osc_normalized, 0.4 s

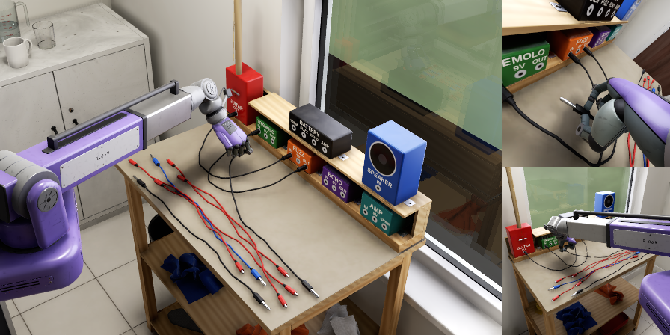R 635 357 890, 6 14 -99, 54 -84 -8, 0, tips 18 36 105, 22 57 104, 7 32 70, -8 29 64, -17 31 56. Base. Camera 227 -1182 2053, 22 76 -61, 96 -28 0

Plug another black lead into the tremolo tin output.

[0.157, 0.023, -0.042, -0.008, -0.019, -0.296, 0.99, 0.000, 0.000, 0.000, 0.000, 0.000, 0.000, 0.000, 0.000, 0.000, 0.000, 0.000, 0.000, 0.000, 0.000, 0.000, 0.000, 0.000, 0.000]
